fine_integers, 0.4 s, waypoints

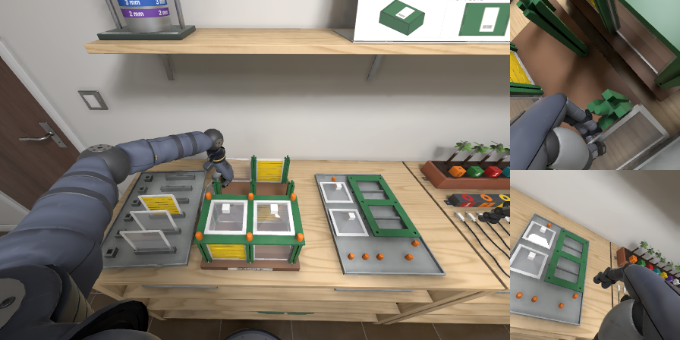R 421 -371 349, 0 0 -100, 100 0 0, 96, tips 15 -12 123, 24 104 125, 6 106 125, -10 40 66, -21 39 60. L 574 343 96, -14 52 -84, -22 81 54, 0, tips 15 -41 124, 22 -53 125, 6 -52 125, -10 -40 60, -21 -40 54. Base. Head 18 44. Camera 129 25 691, 68 22 -70, 31 -95 0
42119,-37055,34945,22220,22173,1,9600,1515,-1154,12324,2387,10373,12478,605,10565,12530,-1015,4005,6604,-2148,3936,5952,57412,34260,9628,3837,-29170,-8587,0,1509,-4146,12372,2247,-5303,12469,645,-5202,12505,-963,-4023,5993,-2135,-4037,5423,0,0,0,3159,7692

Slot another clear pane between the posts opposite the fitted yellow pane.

42072,-37018,34977,22216,22168,2,6265,1530,959,12441,2382,8108,12560,601,8446,12531,-1035,4049,6632,-2120,3946,5946,56917,36196,12249,3930,-30092,-5882,0,2280,-8693,9214,1856,-3048,11173,317,-2715,10809,-961,-4193,5634,-2151,-4180,5105,-2,0,-6,3143,7691
